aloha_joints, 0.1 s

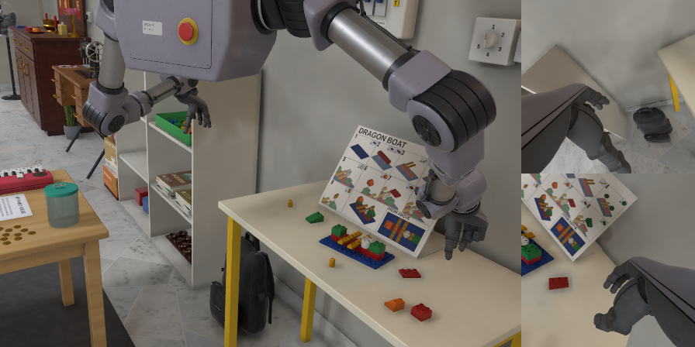R joints -49 60 102 5 -18 61, 289 -527 129, 0 -1 -100, 99 -13 0, 47, tips 15 16 124, 23 78 126, 5 78 125, -11 40 66, -27 37 60. L joints 1 25 109 21 -71 8, 487 386 218, 0 0 -100, -100 0 0, 96, tips 15 12 123, 26 -105 124, 5 -106 125, -16 -106 122, -40 -102 103. Torso joints 547. Base. Camera -784 -628 647, 81 47 -34, 52 -85 5
[0.012, 0.442, 1.904, 0.373, -1.244, 0.148, 1.00, 0.015, 0.012, 0.123, 0.026, -0.105, 0.124, 0.005, -0.106, 0.125, -0.016, -0.106, 0.122, -0.040, -0.102, 0.103, -0.850, 1.039, 1.775, 0.084, -0.319, 1.058, 0.49, 0.015, 0.016, 0.124, 0.023, 0.078, 0.126, 0.005, 0.078, 0.125, -0.011, 0.040, 0.066, -0.027, 0.037, 0.060, 0.547, 0.000, 0.000, 0.000]

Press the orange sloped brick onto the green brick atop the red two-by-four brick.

[0.013, 0.442, 1.904, 0.373, -1.244, 0.148, 1.00, 0.015, 0.012, 0.123, 0.026, -0.105, 0.124, 0.005, -0.106, 0.125, -0.016, -0.106, 0.122, -0.040, -0.102, 0.103, -0.899, 1.121, 1.769, 0.336, -0.163, 0.699, 0.54, 0.015, 0.014, 0.124, 0.024, 0.081, 0.126, 0.005, 0.080, 0.125, -0.011, 0.040, 0.066, -0.027, 0.037, 0.059, 0.547, 0.000, 0.000, 0.000]
